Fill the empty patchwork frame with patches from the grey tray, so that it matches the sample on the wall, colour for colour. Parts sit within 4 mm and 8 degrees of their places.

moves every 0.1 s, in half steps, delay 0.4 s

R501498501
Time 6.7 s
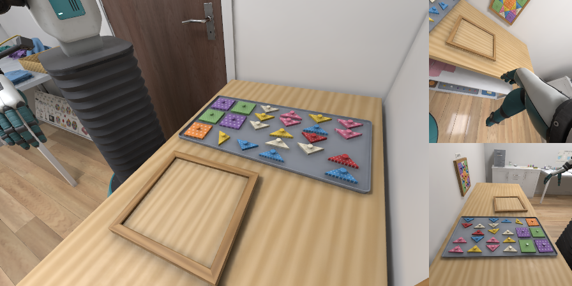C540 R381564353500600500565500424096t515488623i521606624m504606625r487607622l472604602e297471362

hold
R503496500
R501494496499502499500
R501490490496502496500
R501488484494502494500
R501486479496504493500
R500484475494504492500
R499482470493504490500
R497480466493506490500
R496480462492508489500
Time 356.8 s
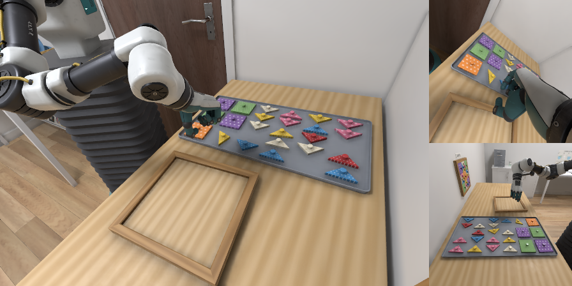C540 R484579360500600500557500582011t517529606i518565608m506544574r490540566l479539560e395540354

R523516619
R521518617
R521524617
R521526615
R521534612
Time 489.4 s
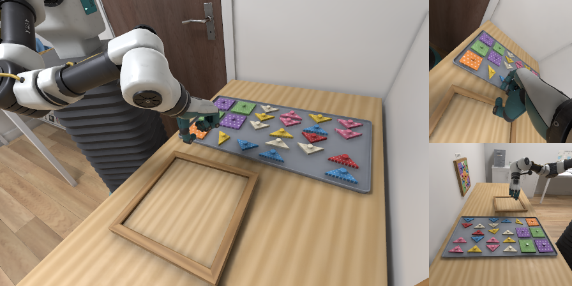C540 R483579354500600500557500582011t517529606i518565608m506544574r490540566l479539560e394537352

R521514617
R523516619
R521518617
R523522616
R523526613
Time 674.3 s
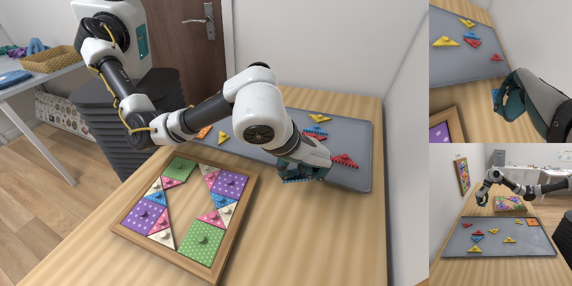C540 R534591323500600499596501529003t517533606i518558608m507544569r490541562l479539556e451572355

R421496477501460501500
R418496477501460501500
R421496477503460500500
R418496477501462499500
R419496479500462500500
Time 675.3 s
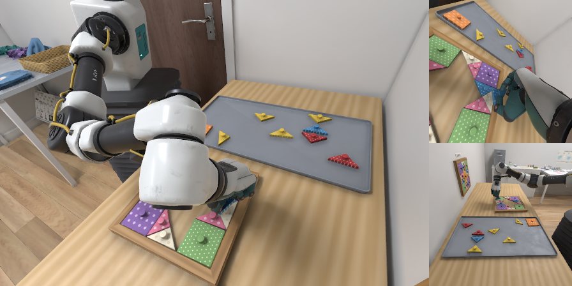C540 R495591311500600499554500584003t517533606i518558608m507544569r490541562l479539556e423557337

R432526483499472501500
R451530490501484501500
R470530496
R487518501
hold
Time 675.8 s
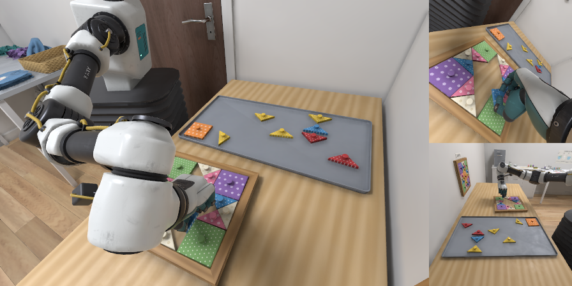C540 R476594305500600500525500597003t517533606i518558608m507544569r490541562l479539556e416551334

R496496504
hold
hold
R496500504497504500500
R496504504499506499500
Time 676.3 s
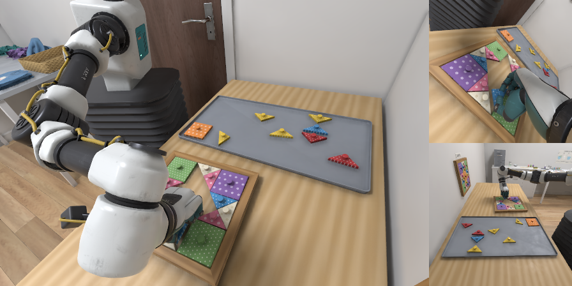C540 R471600303500600501520499598003t517533606i518558608m507544569r490541562l479539556e413551334

R496508504500506500500
R497512503
R497512503500500500500
R497506500
R496502499
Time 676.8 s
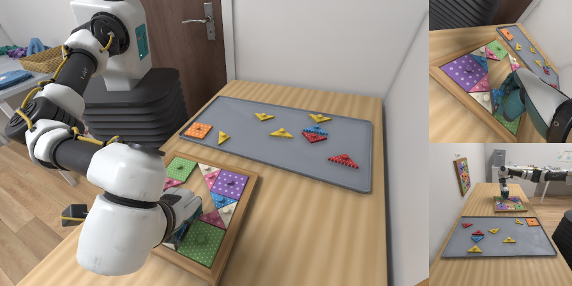C540 R471601303500600500523500597003t517533606i518558608m507544569r490541562l479539556e411550333

R496500499
hold
hold
hold
hold
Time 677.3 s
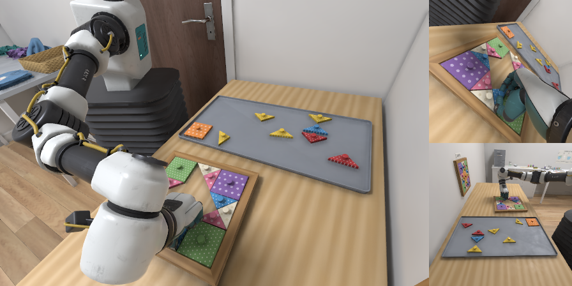C540 R470604303500600500524500597003t517533606i518558608m507544569r490541562l479539556e412552334

hold
R494496506
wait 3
Rt501501499i500499499
Rt500501500i500499500
Rt500499500i500501500
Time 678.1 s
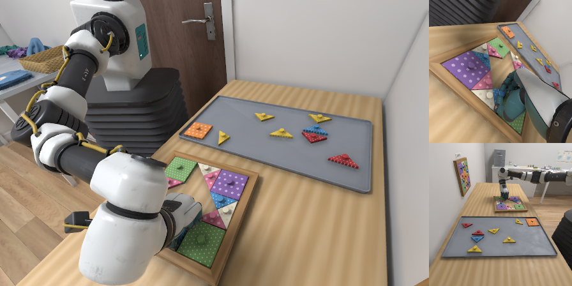C540 R470604303500600500523500597003t517533606i518558608m507544569r490541562l479539556e412552334

Rt500496500i500503500
Rt499495500i499505500
hold
Rt500499500i499503500m500500502r500500502l500500501
Ri500503500
Ri500502500r500500501
R497494503m500500502r500500501l500500501
R497490503m500500502r500500502l500500502
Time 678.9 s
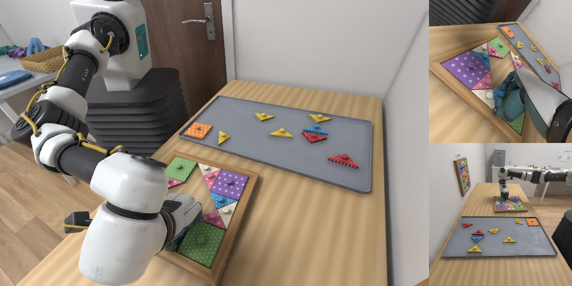C540 R470604303500600500524500597011t517528606i518563608m507544569r490541562l479539556e412552334

R496476504m500500502
R500460506i500499500
R517448508500506500500m500500501
R541446513500512500500
R569458521500522500500
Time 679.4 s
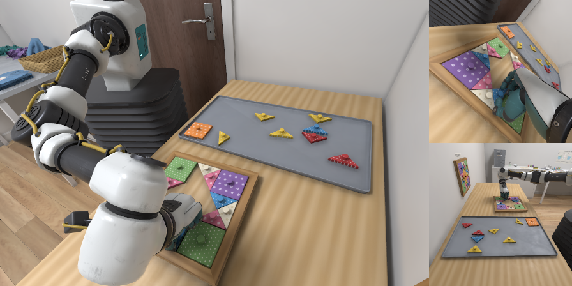C540 R470603303500600500524500597011t517528606i518566608m507544573r490540565l478539559e412552334

R593470528500530500500r500500501
R603484535500536500500
R606490538499540499500
R603494541499540499500
R602496545499540499500
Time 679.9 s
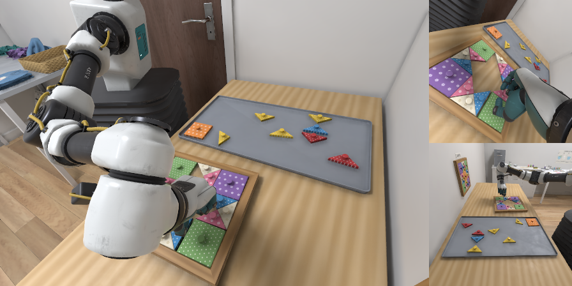C540 R480593305500600500534500594011t517528606i518565608m507543574r490540565l478539559e417552334

R600498550499540499500
R593498551499540499500
R592496555499540499500
R589498558499540499500
R588496562499540499500
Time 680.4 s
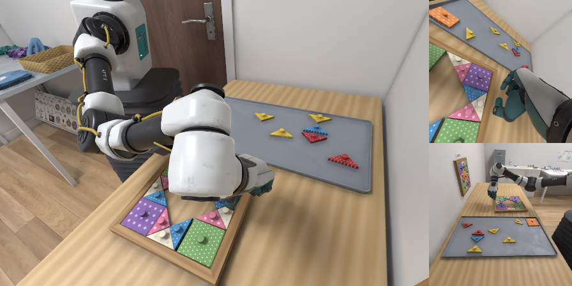C540 R507591315499600500563500577011t517528606i518565608m507543574r490540566l478539559e433561341

R583498566499540499500
R581496569499540499500
R576496571500540500500
R572496575500540500500
R571498579499540499500
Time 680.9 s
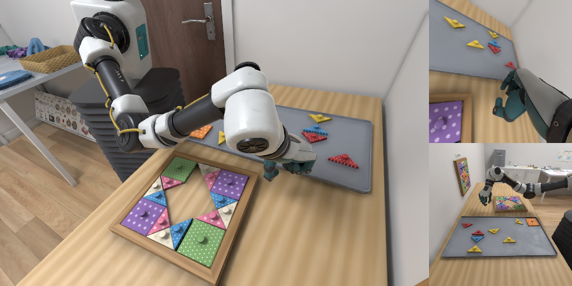C540 R531591329500600500586500551011t517528606i518565608m507543574r490540566l478539559e447570351

R569498583497540500500
R565496585497538500500
R562496591500540500500
R559498593499540499500
R557496596497540500500
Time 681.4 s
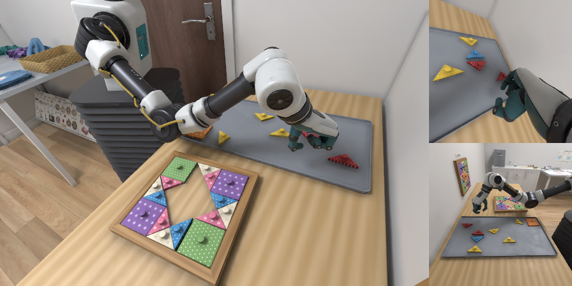C540 R550591347500600501598500518011t517528606i518565608m507543574r490540566l478539559e461577369

R552496598497538500500
R549502603500538500500
R547510603500538500500
R538520592497530500500
R528530576497520500500
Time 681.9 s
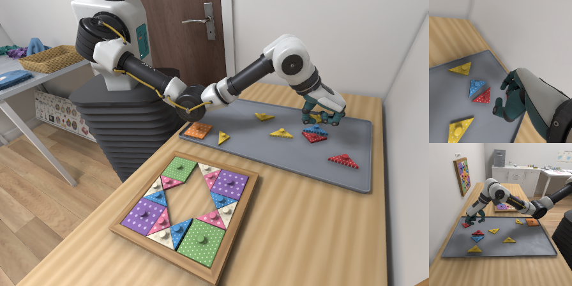C540 R566591370500600500599500483011t517528606i518565608m507543574r490540566l478539559e475578395

R516536549
R508532528
R503520511
hold
hold
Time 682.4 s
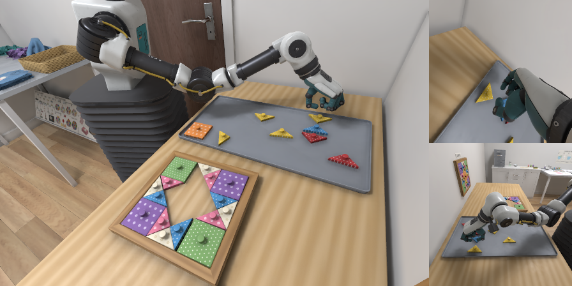C540 R576597392499600500591501459011t517528606i518565608m507543574r490540566l478539559e480574417

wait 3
R499498499
hold
hold
R499494501
hold
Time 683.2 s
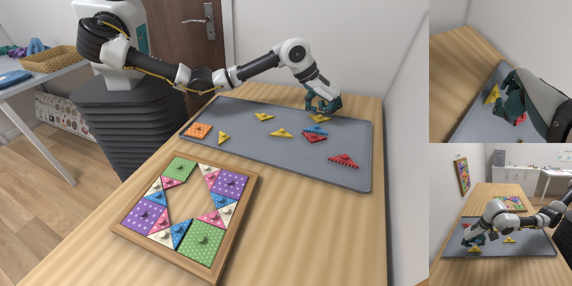C540 R577600394500600500591500459011t517528606i518565608m507543574r490540566l478539559e480575419

hold
R500510503
R501522501
R499528501
R499520501
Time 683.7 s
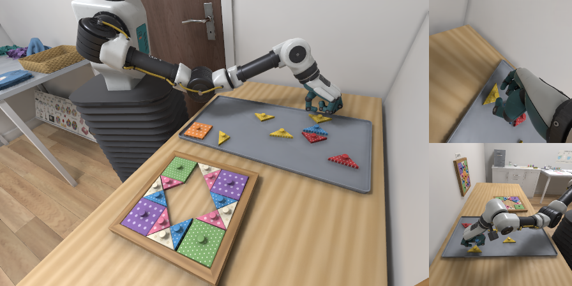C540 R577600394500600500591500459011t517528606i518565608m507543574r490540566l478539559e480575419

R497510503
hold
hold
Rt500505500i500495500
hold
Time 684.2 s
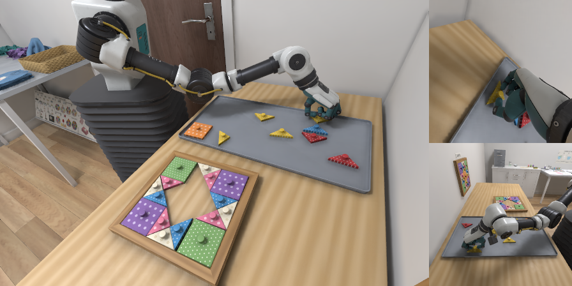C540 R578606394500600500591500459011t517528606i518565608m507543574r490540566l478539559e479576418

Ri501495500
Ri501495500
Rt500497500i500499500
Rt501499499i500499499m500500499r500500498l500500499
R499494501m500500497r500500497l501500498
R499476501t500503499i500497499
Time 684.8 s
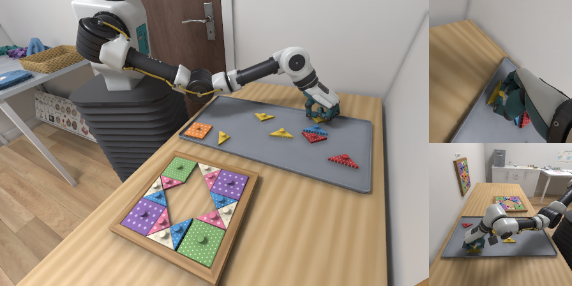C540 R577606394500600500591500459004t517533606i518560608m507543574r490540566l478539559e479576418

R499456499t500502500m500500497r499500498l500500498
R493440484500496500500r499501498
R484440465500490500500
R475446435500478500500
R466460412500468500500
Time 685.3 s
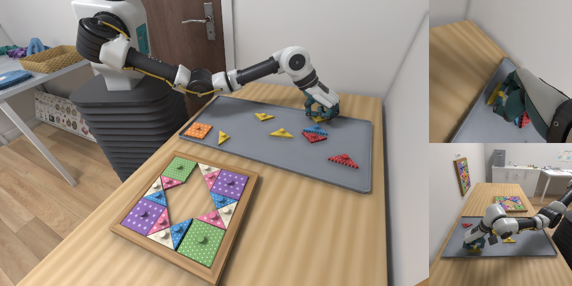C540 R577605394499600500591501459004t518532606i518559608m507544571r491540564l479539557e479576418

R458476401500462500500
R453486402500460500500
R451494411500460500500
R448494414500460500500
R443496418500460500500
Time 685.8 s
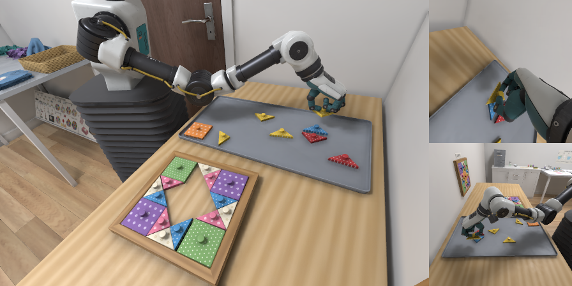C540 R573593382500600500596500472004t518532606i518558608m507544570r490541562l478539556e480575409

R439496419501458501500
R436496425501458501500
R435494429501460499500
R431496434501460499500
R426496438500460500500
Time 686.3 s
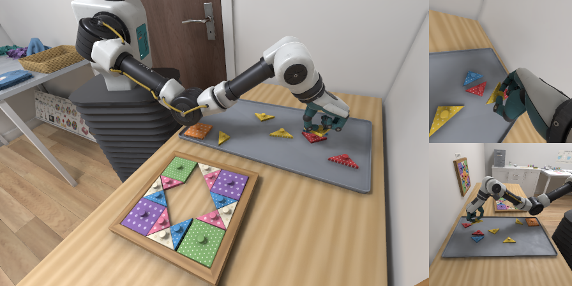C540 R561591358500600499600500507004t518533606i518558608m507544570r490541562l478539556e472577385

R424496441501460501500
R419496445501460501500
R417496448501460501500
R414496453500460500500
R409496458500460500500
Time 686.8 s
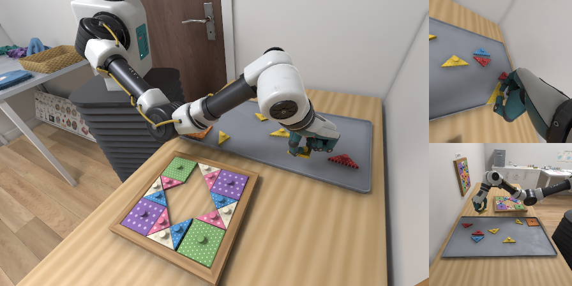C540 R544591340500600499591500541003t518533606i518558608m507544570r490541562l478539556e460573364

R405496462501460501500
R404496466501460501500
R401498469500460500500
R397502473500460500500
R395506477501460501500
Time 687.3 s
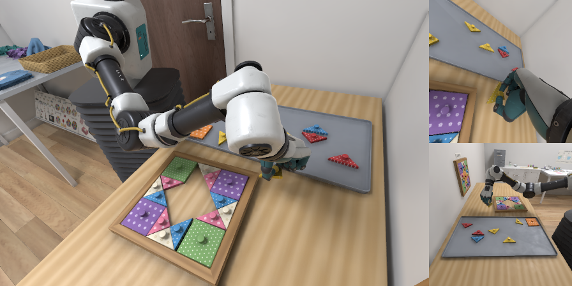C540 R523591327500600499571501571003t518533606i518558608m507544570r490541562l478539556e446568349

R401516483501466501500
R412528489501476501500
R438532494501488501500
R465530499500496500500
R484518501
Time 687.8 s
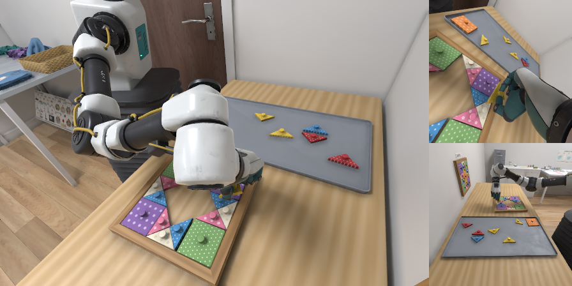C540 R499592318500600499542500591003t518533606i518558608m507544570r490541562l478539556e428561339

R494506503500500500500
hold
hold
hold
hold
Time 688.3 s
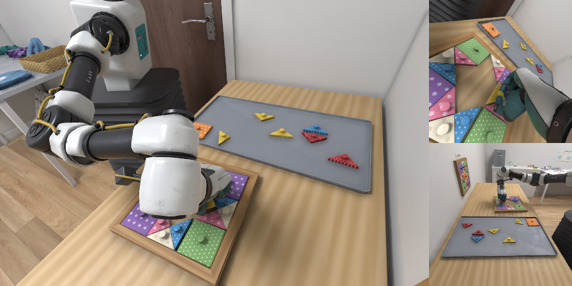C540 R485600316500600500531500595003t518533606i518558608m507544570r490541562l478539556e415556335

hold
R496496504
hold
R496494504
hold
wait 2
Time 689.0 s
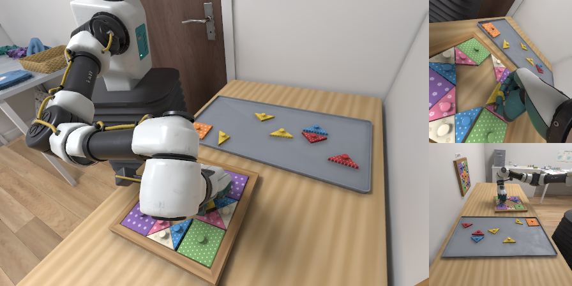C540 R485600317500600500531500595003t518533606i518558608m507544570r490541562l478539556e415556335

R499500501500496500500
R499504501500494500500
R497510503
R497512503
R499510501
R501506501
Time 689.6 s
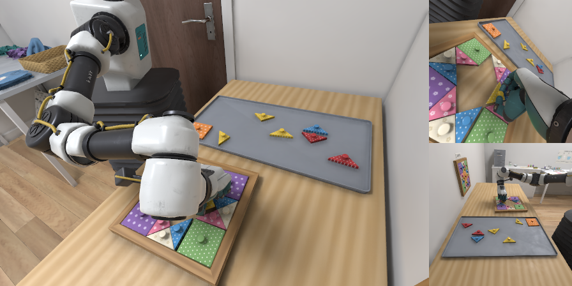C540 R485600317500600500530500596003t518533606i518558608m507544570r490541562l478539556e415556335

R501502501
R501500501
hold
hold
hold
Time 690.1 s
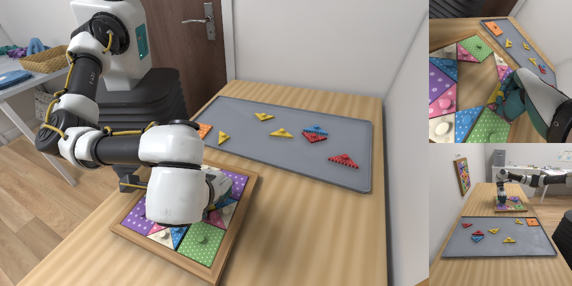C540 R486603316500600500529500596003t518533606i518558608m507544570r490541562l478539556e417559336

Ri500499500
Ri500499500
Rt500498500i500502500
Rt500495500i500504499
Rt500495501i500505499
Rt500498500i499505500m500500501r500500501l500500501
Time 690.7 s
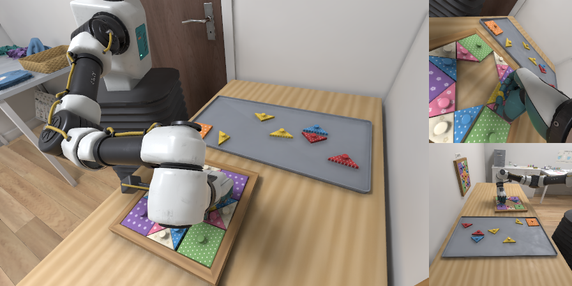C540 R486604316500600500529500596003t518533606i518558608m507544570r490541562l478539556e417559337

Rm500500503r500500502l500500502
Rm500500504r500499503
Rt500501500r500500502l501500502
Rr500500502
R497486503r500500501
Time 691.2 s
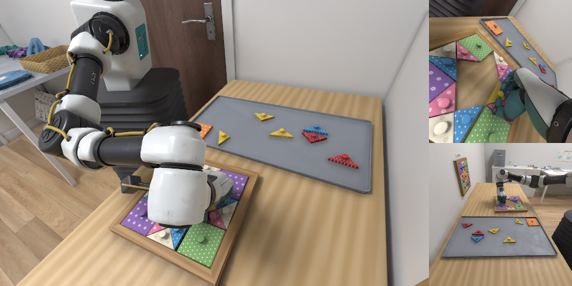C540 R486604316500600500529500596011t518528607i518564608m507544570r490541562l478539556e417559337

R497468503
R506450508
R521444521500504500500
R544450538500510500500
R566464555500516500500
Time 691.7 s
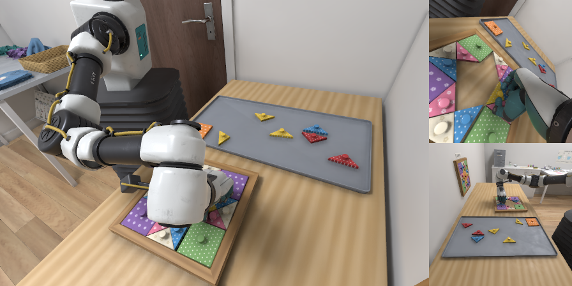C540 R486602316500600500529500596011t518529607i517565608m507543574r490541566l479539559e417559337

R582478568500520500500
R589488572499520499500
R588494571499520499500
R588496571499522499500
R588496571500522500500
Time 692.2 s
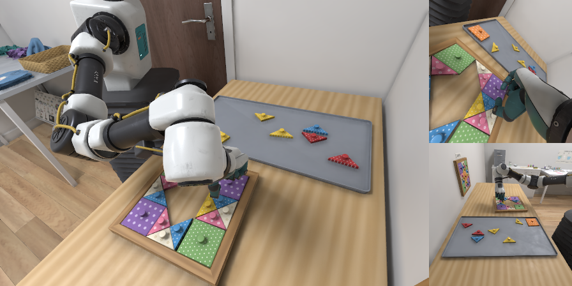C540 R497592324500600500536500593011t518529607i517565608m507543574r490541566l479539559e422560337

R589496572500522500500
R591496574499522499500
R588496574499522499500
R588496574499520499500
R588496571499520499500
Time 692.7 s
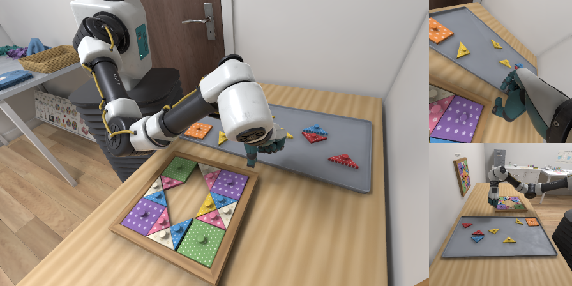C540 R520591342499600500553500585011t518529607i517565608m507543574r490541566l479539559e441571349

R591496574499522499500
R588496571499522499500
R589500572499522499500
R588504571499520499500
R581514566499518499500
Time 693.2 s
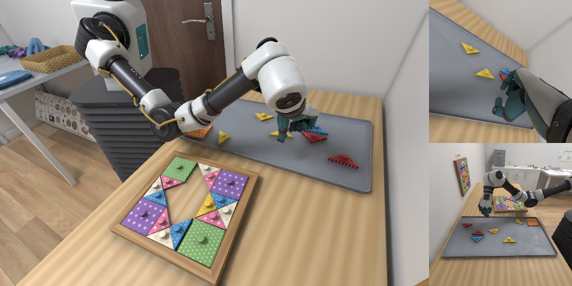C540 R543591360499600500568500574011t518529607i517565608m507543574r490541566l479539559e462576368

R569526555499516499500
R549536541499510499500
R528538523
R511530511
hold
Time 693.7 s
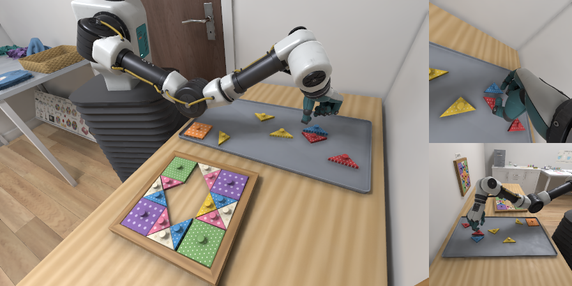C540 R565593377499600500580501561011t518529607i517565608m507543574r490541566l479539559e477570388

hold
hold
R499498501
hold
hold
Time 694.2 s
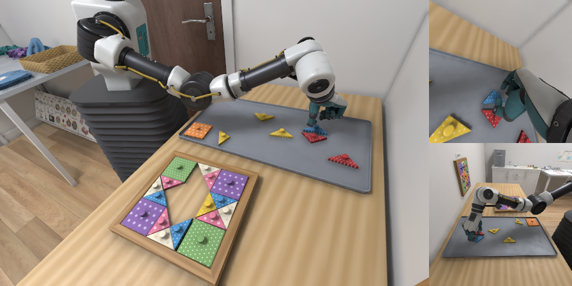C540 R570600381499600500581501558011t518529607i517565608m507543574r490541566l479539559e481568394

hold
hold
hold
R497496500
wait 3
R499508501
R499522501
